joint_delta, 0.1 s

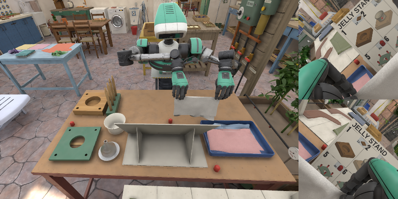R joints 117 19 -85 90 -118 79 -115, 603 48 218, 13 2 -99, 98 16 13, 0, tips 15 37 125, 21 50 125, 4 51 127, -13 47 122, -28 49 109. L joints 81 53 -40 105 61 -84 27, 605 235 217, 13 -2 -99, -97 19 -13, 0, tips 17 -34 124, 21 -48 125, 5 -46 126, -12 -47 122, -28 -49 110. Torso joints 163. Base. Camera 1206 -83 696, -77 -6 -63, -5 100 -3

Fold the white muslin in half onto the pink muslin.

R501490498492499503501500t501520493i499490496m500493496r500501500l500500500 L494508505500506507496500t500483495i499510496m500505497r500499500l500500500 B499509500
